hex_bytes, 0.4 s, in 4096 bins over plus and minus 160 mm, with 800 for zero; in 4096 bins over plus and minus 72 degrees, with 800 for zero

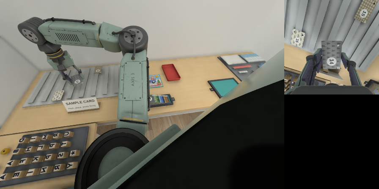R -385 399 390, -1 100 1, 86 0 51, 55. Base. Head -33 55. Camera 1323, 0 82 57, 100 0 0

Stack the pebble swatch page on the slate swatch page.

42FBE28007FE8016239B0800800800800800
